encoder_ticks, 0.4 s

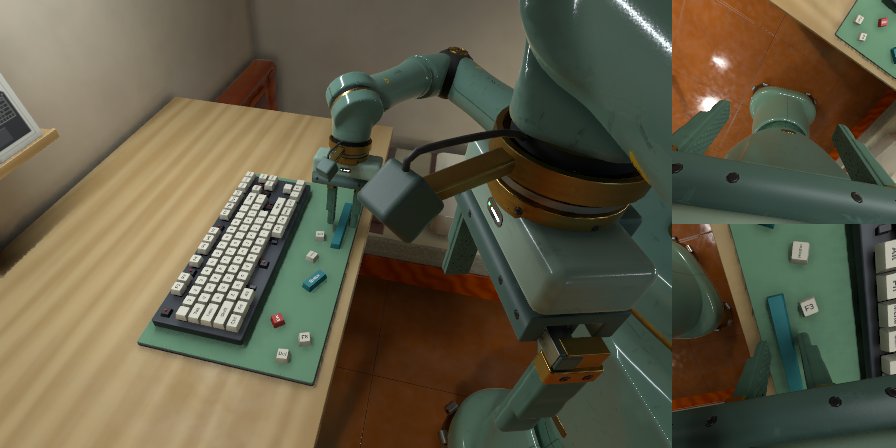R joints 103 82 -71 130 -116 106 -58, 464 -320 34, 6 17 -98, 96 -30 1, 31. L joints 158 25 -83 104 -91 130 -140, 411 76 293, 0 0 -100, 0 -100 0, 110. Torso joints 84. Base. Camera 533 227 537, -8 -72 -69, -100 8 3
3219,2979,1236,3522,729,3251,1383,31,3847,2338,1106,3227,1017,3523,452,110,84,0,0,2048

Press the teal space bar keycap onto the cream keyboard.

3206,2972,1230,3523,719,3241,1399,31,3847,2338,1106,3227,1017,3523,452,110,84,0,0,2048
